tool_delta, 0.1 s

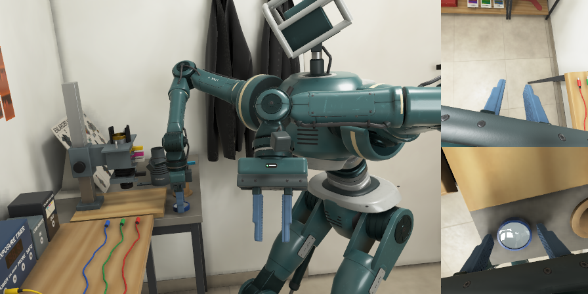R -169 544 1280, 1 100 -1, -7 1 100, 75. L 58 324 614, -11 87 -48, -98 0 21, 32. Base. Camera 562, -2 27 96, 100 7 0

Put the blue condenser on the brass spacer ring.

R500500504500500500500 L500500500500500500500 B500500500
